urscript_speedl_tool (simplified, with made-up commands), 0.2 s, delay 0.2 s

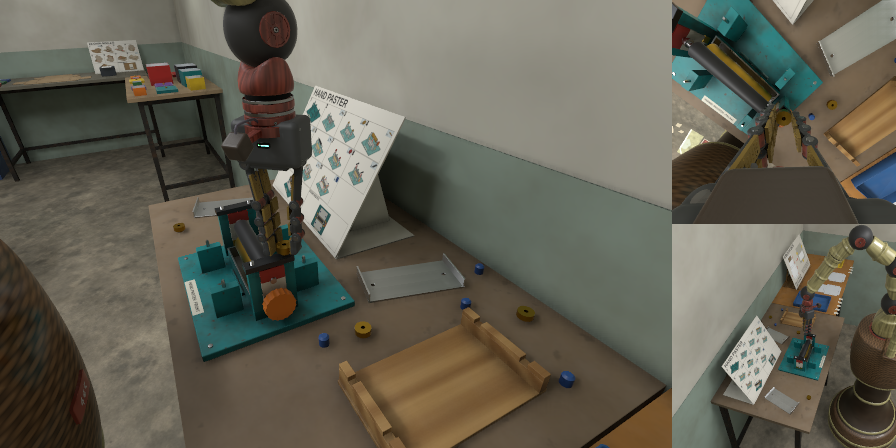R -87 290 481, 0 100 0, 96 0 -29, 23. Base. Camera 433, -2 49 87, 100 3 0

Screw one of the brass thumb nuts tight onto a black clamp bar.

speedl(in_tool([0.000, 0.000, 0.000, 0.00, 0.00, 2.07]), a=5)
rq_move(228)
set_base([0.000, 0.000, 0.00])
